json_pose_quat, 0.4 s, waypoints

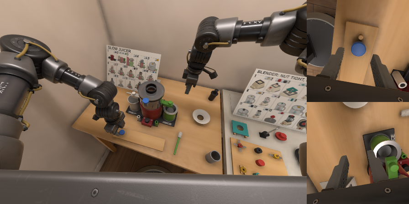R 550 -179 222, 0 0 -100, -96 29 0, 35. L 373 197 69, 0 0 -100, 95 -30 0, 50. Base. Head 1 53. Camera 124 2 669, 60 1 -80, 2 -100 0
{"right": {"position": [0.550, -0.179, 0.222], "rotation": [0.000, 0.594, -0.805, 0.000], "gripper": 0.035}, "left": {"position": [0.373, 0.197, 0.069], "rotation": [0.001, -0.806, -0.592, 0.000], "gripper": 0.050}, "base": [0.000, 0.000, 0.000], "head": [0.018, 0.930]}

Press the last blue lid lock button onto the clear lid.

{"right": {"rotation": [0.000, 0.593, -0.805, -0.002]}, "left": {"position": [0.374, 0.196, 0.060], "rotation": [-0.006, -0.806, -0.592, 0.006]}}
